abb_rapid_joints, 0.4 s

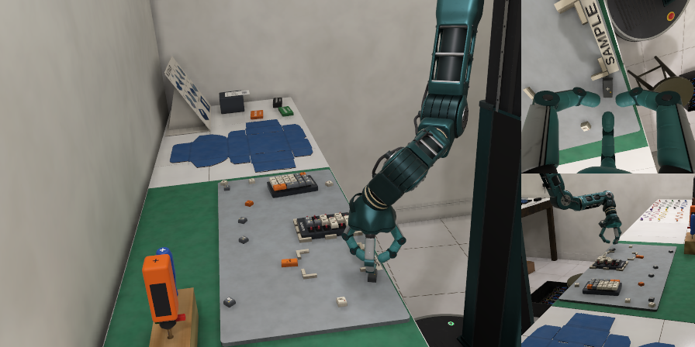R joints -43 14 79 -40 -101 -81, 391 195 48, 0 0 -100, -49 87 0, 26, tips 0 -22 136, 18 11 137, -18 10 136. Torso joints 791. Base. Camera 787 1029 663, -19 -90 -39, -96 25 -9
MoveAbsJ [-42.9,13.6,79.2,-39.7,-100.9,-81.3], vmax, fine, tool0;
g_MoveTo 25.8;
Set_thumb [0.0,-21.6,136.2];
Set_index [18.2,10.5,136.8];
Set_middle [-18.2,10.5,136.5];
Set_torso [791.5];
Set_base [0.0,0.0,0.0];

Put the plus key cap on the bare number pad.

MoveAbsJ [-42.9,14.7,70.3,-39.0,-94.8,-76.3], vmax, fine, tool0;
Set_thumb [0.0,-21.4,136.8];
Set_index [18.1,11.1,136.8];
Set_middle [-18.2,10.2,136.3];
